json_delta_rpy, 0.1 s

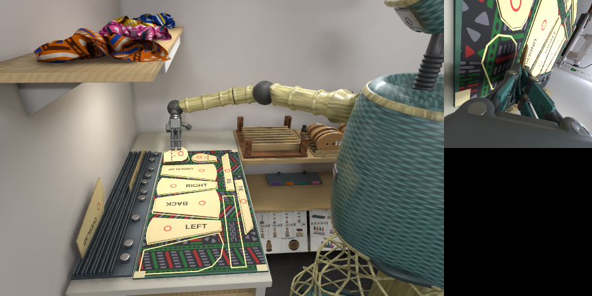R 881 -359 845, -27 73 -63, -22 59 78, 2. Base. Camera 374 756 1490, 21 -86 -47, -97 -24 1

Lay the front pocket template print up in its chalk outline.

{"arm": {"position": {"x": -0.2, "y": -1.4, "z": -0.4}, "rotation": {"roll": 0.5, "pitch": 0.3, "yaw": -0.4}, "grip": 0.00}}
